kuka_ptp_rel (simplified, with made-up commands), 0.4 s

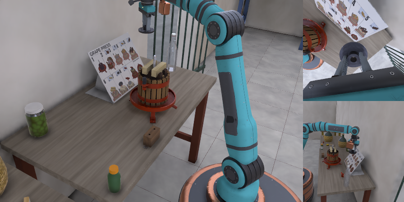R joints 8 19 69 0 91 98, 840 -117 318, 0 0 -100, 96 -28 0, 34. Camera -298 899 837, 61 -58 -55, -67 -74 4

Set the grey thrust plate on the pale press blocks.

PTP_REL {A1 -3.22, A2 -7.63, A3 6.82, A4 0.19, A5 1.18, A6 -1.18}
GRIP(0.0)
